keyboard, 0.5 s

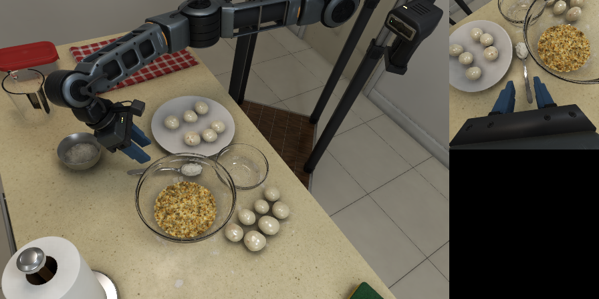R -125 625 472, 53 85 5, 11 -1 -99, 40. Camera 717, 9 78 62, 99 -12 0

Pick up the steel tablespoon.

> d11 f50 s3
